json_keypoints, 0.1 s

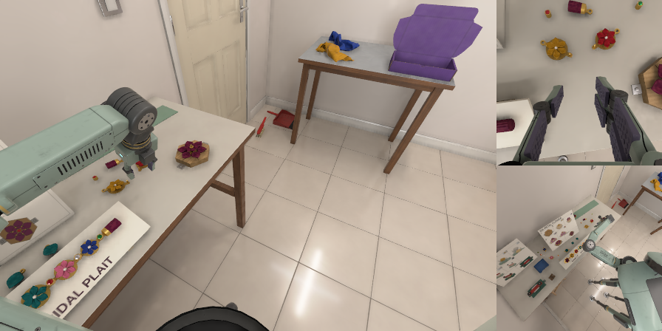R 769 78 110, 36 22 -91, 50 -86 0, 46. Base. Camera 232 -34 567, 65 -28 -70, -39 -92 0
{"arm": {"points": [725.5, 52.5, 218.9, 752.5, 106.9, 110.3, 785.7, 50.1, 110.1]}, "base": [0.0, 0.0, 0.000]}

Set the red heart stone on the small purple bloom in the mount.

{"arm": {"points": [724.9, 54.1, 219.4, 752.1, 108.1, 110.6, 785.2, 51.4, 110.6]}, "base": [-12.7, 29.0, 0.099]}
